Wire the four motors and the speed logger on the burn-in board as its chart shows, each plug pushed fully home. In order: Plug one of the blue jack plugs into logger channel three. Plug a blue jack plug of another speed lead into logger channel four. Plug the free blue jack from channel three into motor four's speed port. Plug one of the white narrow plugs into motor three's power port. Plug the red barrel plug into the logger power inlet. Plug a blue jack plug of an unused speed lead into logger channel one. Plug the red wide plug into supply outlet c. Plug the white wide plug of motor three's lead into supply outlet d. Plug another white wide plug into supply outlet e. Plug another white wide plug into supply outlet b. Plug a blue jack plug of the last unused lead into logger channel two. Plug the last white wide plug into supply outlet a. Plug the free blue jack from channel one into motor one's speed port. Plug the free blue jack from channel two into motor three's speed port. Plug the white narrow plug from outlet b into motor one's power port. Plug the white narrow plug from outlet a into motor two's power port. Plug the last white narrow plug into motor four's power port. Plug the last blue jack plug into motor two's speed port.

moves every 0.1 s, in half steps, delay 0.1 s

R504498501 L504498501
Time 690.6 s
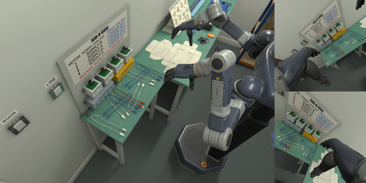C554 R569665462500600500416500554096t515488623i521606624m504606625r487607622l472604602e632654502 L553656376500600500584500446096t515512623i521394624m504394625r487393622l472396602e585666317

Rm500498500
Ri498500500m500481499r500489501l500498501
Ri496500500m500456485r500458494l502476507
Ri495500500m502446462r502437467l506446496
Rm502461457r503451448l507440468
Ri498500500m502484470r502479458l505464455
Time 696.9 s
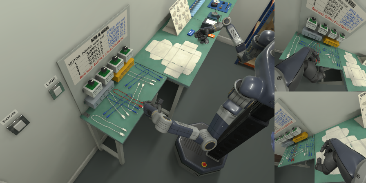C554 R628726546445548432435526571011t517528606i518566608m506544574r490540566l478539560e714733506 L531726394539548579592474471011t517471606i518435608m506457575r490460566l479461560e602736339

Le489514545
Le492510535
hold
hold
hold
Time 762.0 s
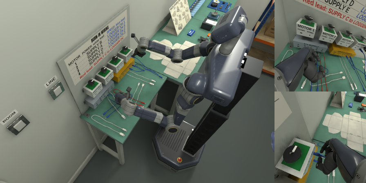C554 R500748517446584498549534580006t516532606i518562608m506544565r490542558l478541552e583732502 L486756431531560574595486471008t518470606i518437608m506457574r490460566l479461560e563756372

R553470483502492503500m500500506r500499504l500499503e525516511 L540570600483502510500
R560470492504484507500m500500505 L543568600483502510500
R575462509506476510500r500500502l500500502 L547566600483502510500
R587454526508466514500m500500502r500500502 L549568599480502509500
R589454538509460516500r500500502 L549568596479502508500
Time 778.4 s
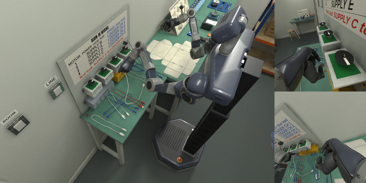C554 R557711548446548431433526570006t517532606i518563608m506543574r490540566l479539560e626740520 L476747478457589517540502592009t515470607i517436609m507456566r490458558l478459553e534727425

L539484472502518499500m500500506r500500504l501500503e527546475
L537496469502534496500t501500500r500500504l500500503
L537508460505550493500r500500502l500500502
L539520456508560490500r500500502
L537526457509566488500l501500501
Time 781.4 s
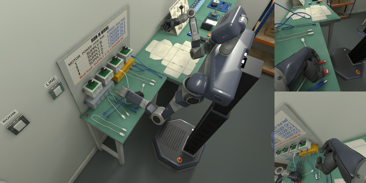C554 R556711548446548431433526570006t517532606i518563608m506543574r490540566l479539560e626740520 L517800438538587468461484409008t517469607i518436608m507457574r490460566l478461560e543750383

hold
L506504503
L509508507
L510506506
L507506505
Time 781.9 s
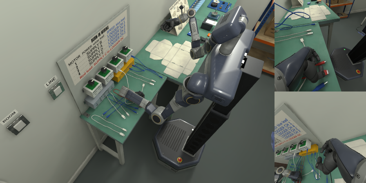C554 R557711548446548431433525570006t517532606i518563608m506543574r490540566l479539560e626740520 L518801440538587468461484409008t517469607i518436608m507457574r490460566l478461560e544750384

L504512502
L502516499
L501514497
L501512497
hold
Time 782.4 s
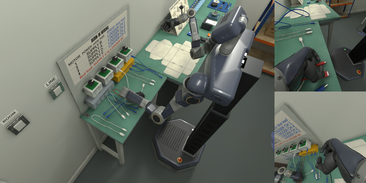C554 R556711548446548431433526570006t517532606i518563608m506543574r490540566l479539560e626740520 L519804440538587468461484409008t517469607i518436607m507457574r490460566l478461560e544750384

L501506497
Li500500501r500499500
L501506497498502501500
hold
hold
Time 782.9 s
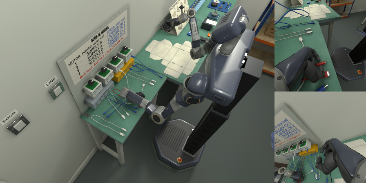C554 R557711548446548431433525570006t517532606i518563608m506543574r490540566l479539560e626740520 L519804441538587469461485409007t518469607i518437607m507457574r490460565l478461560e544750384

Lt500496500i500503501
Lt500495500i500504501r500500501
hold
Li500504501
Lt500503500i500505501
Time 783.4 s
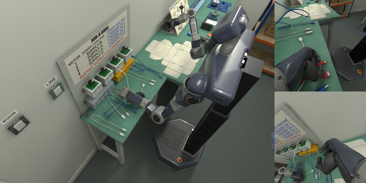C554 R557711548446548431433526570006t517532606i518563608m506543574r490540566l479539560e626740520 L519804441537587469460485410002t518465607i518440607m507457574r490460565l478461560e544750384

hold
Li501505500
Li501505500
L501504495i501505500
Lt500497499i500502499
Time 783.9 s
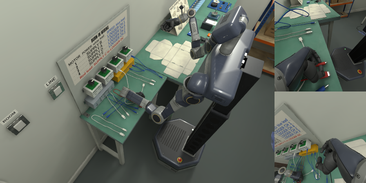C554 R557711548446548431433525570006t517532606i518563608m506543574r490540566l479539560e626740520 L519805441537587469460484410002t518468607i519446608m507457574r490460566l478461560e544750384

Lt500494498i500503498m500500499r500499499l501499498
L502498496500498500500t500493497i500504497m500500497r500500497
L502494499t500493497i501506497r500500497l501500497
L501488497i501507496m500500497r500500497l500500498
L501482497t501492496i502508495m500500497r500500497l500500498
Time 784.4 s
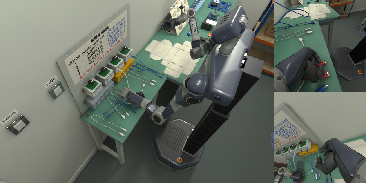C554 R556711548446548431433526570006t517532606i518563608m506543574r490540566l479539560e626740520 L519804441537587469461484409000t518466607i519446609m507457571r490460563l479461557e544750384

L502476499t501493497i502507496m500500497r500500497l500500498
L502472499500498500500m500500497r500500497l501499498
L503468501500488500500m500500497r500499497l501499498
L506464506497476499500m500500497l500499498
L513462518496464500500
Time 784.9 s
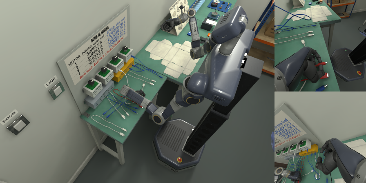C554 R556711548446548431433526570006t517532606i518563608m506543574r490540566l479539560e626740520 L519796441539587471467484407000t518466607i520446609m507457566r490459559l479460554e546751383

L519462528497456502500m500499498r500499498l500499498
L521466536496448500500t500492496i500508495
L521472539494440501500t500491495i500509494m500499498
L517478537494438501500t501490495i501510494r499499499
L510482533496438500500t502488494i503512493
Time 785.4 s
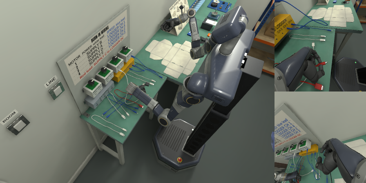C554 R557711548446548431433526570006t517532606i518563608m506543574r490540566l479539560e626740520 L524788450547587486509480403000t517466607i519446609m507455563r490458557l478458551e556755382

L506484529497436499500t502487493i503513492r500499499
L502486527499436498500t501486492i503514490
L496488525499436498500
L494490525499436498500
L492490521500438500500t501487493i502513491
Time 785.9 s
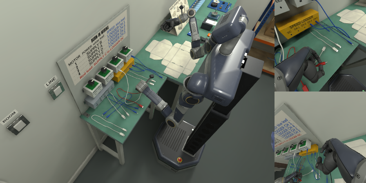C554 R557711548446548431433526570006t517532606i518563608m506543574r490540566l479539560e626740520 L525783461548586516567476430000t517466607i519446609m507455562r490457556l478458551e570757380

L486492520500438500500t502486492i503514490
L483492519500436500500
L480492517501436502500t501487493i502513491
L474494515502436503500t501486492i503514490
L470494515501436502500
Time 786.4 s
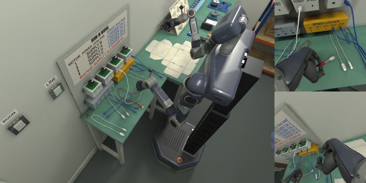C554 R557711548446548431433526570006t517532606i518563608m506543574r490540566l479539560e626740520 L519781467529587541595477480000t518466607i519446609m507455562r490457556l478458551e572758380

L465494516501436502500
L460496514502436503500t501487493i502513491
L453496514500438504500t502486493i503514490e442488536
L448498514499438505500e434482546
L440500512499438505500
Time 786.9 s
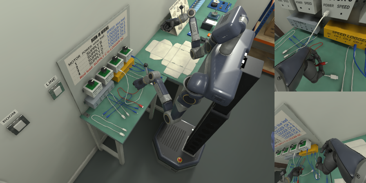C554 R557711548446548431433526570006t517532606i518563608m506543574r490540566l479539560e626740520 L508780472502587550592479532000t517466607i519446609m507455562r490457556l478458551e562756386

L435502515499440505500
L435504515499446505500
L439506515498454504500t501487493i503513491
L448508514498464504500t501488494i503512492
L460508512499474503500t501486493i503513491
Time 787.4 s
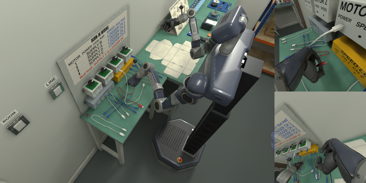C554 R556711548446548431433526570006t517532606i518563608m506543574r490540566l479539560e626740520 L488782477471587540561485578000t518466607i519446609m507455562r490457556l478458551e546746407

L475508508500482500500t501485492i503515490
L484506505500488500500t501487493i503513491
Lt501491495i502509494l500500499
Lt501492496i502508495
Li501508495
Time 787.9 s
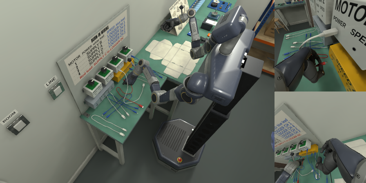C554 R557711548446548431433526570006t517532606i518563608m506543574r490540566l479539560e626740520 L482784479465587535551486585000t518466607i519446609m507455562r490457556l478458551e544742413

L501500497
hold
hold
hold
hold
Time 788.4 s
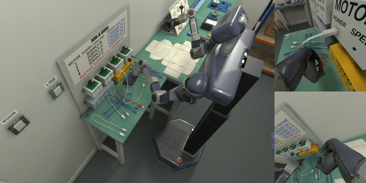C554 R557711548446548431433526570006t517532606i518563608m506543574r490540566l479539560e626740520 L482784479465587535551486585000t518466607i519446609m507455562r490457556l478458550e544742413

L493496500499500498500
L485496502498502497500
L483496503500502496500
L483498503498500497500
L488496503
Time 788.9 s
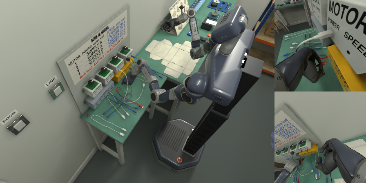C554 R557711548446548431433526570006t517532606i518563608m506543574r490540566l479539560e626740520 L479784480468588535551486585000t518466607i519446609m507455562r490457556l478458550e541739415

L494498501
L496498500
L496498500t500493497
hold
L497500499
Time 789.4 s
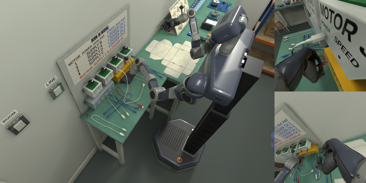C554 R557711548446548431433525570006t517532606i518563608m506543574r490540566l479539560e626740520 L477783481468589534551486585000t518466606i519446609m507455562r490457556l478458550e541738417

L496498500
L497498502t500493497
Lt500492496i502509494
Lt500491496i502511493
Lt501489495i503512492
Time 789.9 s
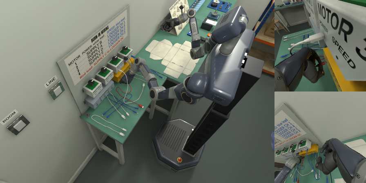C554 R557711548446548431433525570006t517532606i518563608m506543574r490540566l479539560e626740520 L477784482468589534551486585000t517465606i519446609m507455562r490457556l478458550e540738417

Lt501488494i502513491
Lt502487493i501514490
Lt503488494i503513491
Lt502489495i503512492
Lt502486492i503515489m500500501l500500501
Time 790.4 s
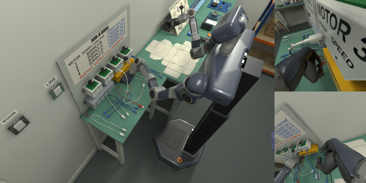C554 R557711548446548431433526570006t517532606i518563608m506543574r490540566l479539560e626740520 L477784482468589534551486585000t516465607i519446609m507455562r490457556l478458550e540737417

L499500498504500502500t503482489i504519486
L497500499506500506500t504479487i505521483
L495498503505500509500t504476485i505523481
L493496504505500509500t505475483i506524479m500500499
L491496505
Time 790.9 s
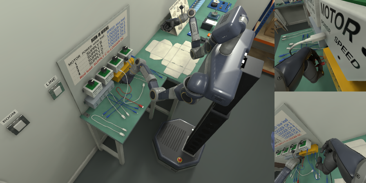C554 R557711548446548431433525570006t517532606i518563608m506543574r490540566l479539560e626740520 L476784482465586536551486585000t516465607i519445610m507455563r490457556l478458551e541739416

L488496507502500503500
L486496508
L484494509
hold
hold
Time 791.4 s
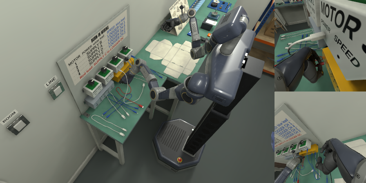C554 R557711548446548431433525570006t517532606i518563608m506543574r490540566l479539560e626740520 L475784483463585536551486585000t514464606i518445610m507455562r490457556l478458551e541738417

hold
hold
hold
hold
L495496503501500502500
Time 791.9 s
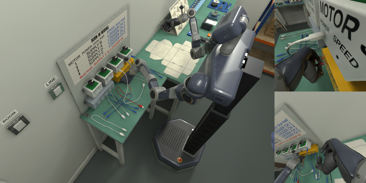C554 R557711548446548431433525570006t517532606i518563608m506543574r490540566l479539560e626739520 L475784483463585537551486585000t514464606i518445610m507455562r490457556l478458551e541738417

L497498499
L500498500501498502500
L500496500502496503500
L498496501503494505500
L499494503503492505500
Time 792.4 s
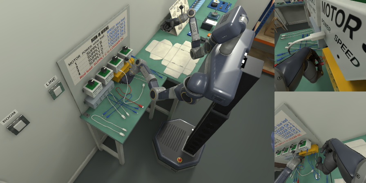C554 R556711548446548431433526570006t517532606i518563608m506543574r490540566l479539560e626740520 L475784483461585536550486586000t514464606i518445610m507455562r490457556l478458551e541738417

L499492503504492507500
L499492503504494507500
L497492502
L493492504
L491492505
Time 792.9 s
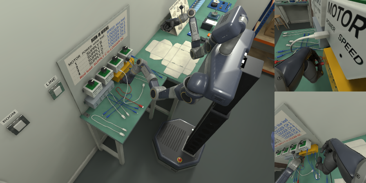C554 R557711548446548431433526570006t517532606i518563608m506543574r490540566l479539560e626740520 L475784483455582536546487588000t514464606i518445610m507455562r490457556l478458551e542738418

L490490506t507477485l501500500
L488490507
L487492510
L485490511
L483490510
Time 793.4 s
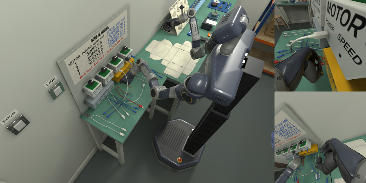C554 R557711548446548431433525570006t517532606i518563608m506543574r490540566l479539560e626740520 L475784483455582535545487588000t514464606i518445610m507455562r490457556l478458551e542737419

hold
hold
hold
L491494505501500502500
L497498499
L497498499500502500500
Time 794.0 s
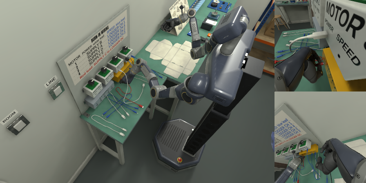C554 R557711548446548431433525570006t517532606i518563608m506543574r490540566l479539560e626739520 L475784483455582535545487588000t513464606i518445610m507455562r490457556l478458551e542737419

L497498499499504498500
L496496500502506499500
L496494500502506499500
L496494500500508500500
Lt507477484i506524480
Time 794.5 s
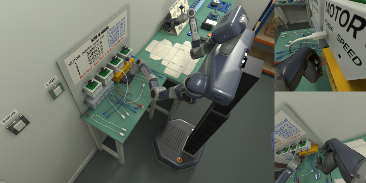C554 R557711548446548431433525570006t517532606i518563608m506543574r490540566l479539560e626740520 L475784483458583537548487586000t513464606i518445610m507455562r490457556l478458551e542739417

L495492503501504502500
L491492505
L490494506
L489492509
L487492510
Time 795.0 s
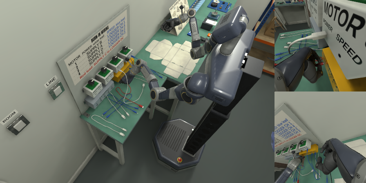C554 R557711548446548431433525570006t517532606i518563608m506543574r490540566l479539560e626740520 L475784483458583537550487585000t513464606i518445610m507455562r490457556l478458551e541738417

L485492511
L484492512
L482492513
hold
hold
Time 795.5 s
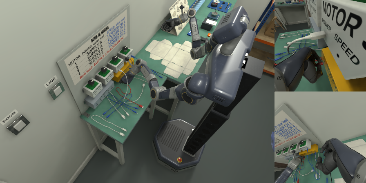C554 R557711548446548431433525570006t517532606i518563608m506543574r490540566l479539560e626739520 L474785483458583537550487586000t512463605i518445610m507455562r490457556l478458551e541738418

hold
L488494507
L493496504
L495498503
L495500503
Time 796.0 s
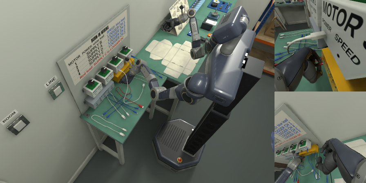C554 R557711548446548431433525570006t517532606i518563608m506543574r490540566l479539560e626739520 L474785483458583537550487585000t512463605i518445610m507455562r490457556l478458551e541738417

L493500504
L490500506
L489500509
L487500510
L485500511
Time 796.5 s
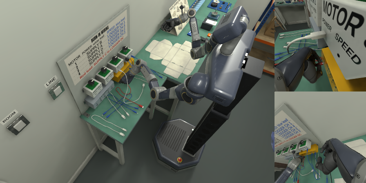C554 R557711548446548431433525570006t517532606i518563608m506543574r490540566l479539560e626740520 L474785484458583537550487585000t512463605i519445609m507455562r490457556l478458551e541738418

L484500512
hold
hold
hold
hold
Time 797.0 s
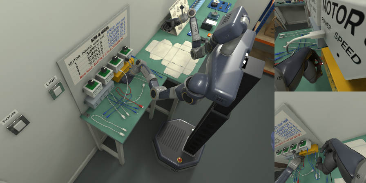C554 R557711548446548431433525570006t517532606i518563608m506543574r490540566l479539560e626739520 L474785484458583537550487586000t512463605i519445609m507455562r490457556l478458551e541738418

L491498508t508479487i505523483
L498496504t508481489i505521485
L508496498t508483490i505519486
L518496492t507484491i504518487
L529492486t506485491i504517488e504516479
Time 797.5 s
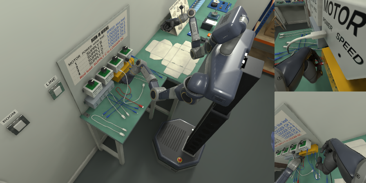C554 R556711548446548431433526570006t517532606i518563608m506543574r490540566l479539560e626739520 L475785483458582538551487585000t514464606i519446609m507455562r490457556l478458551e542740416

L537484480t505485491
L545472483503500501500t504487493i503514491
L558464492506500503500t504486492i503515490
L580478495510498506500
L600498492513498506500t505486492
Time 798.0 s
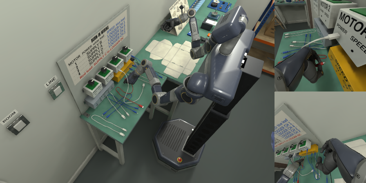C554 R557711548446548431433525570006t517532606i518563608m506543574r490540566l479539560e626740520 L487778481456580541551484585000t514465606i519446609m507455562r490457556l478458551e548746409

L608516486509498504500
L601530475502500503500
L563544456486502499500
L519556442474502495500t504488494i502513491
L488558447470502492500t504489494i502512492
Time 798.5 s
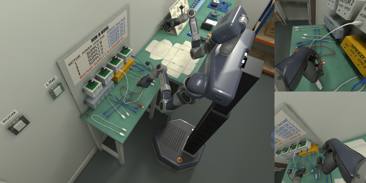C554 R557711548446548431433525570006t517532606i518563608m506543574r490540566l479539560e626740520 L510785475454579542551485585000t515465606i519446609m507455562r490457556l478458551e557752401

L472554461474502492500t503493497i501508495l500500499
L476548475484502496500
L489542485492500498500
L498534492
L500524496l500500501
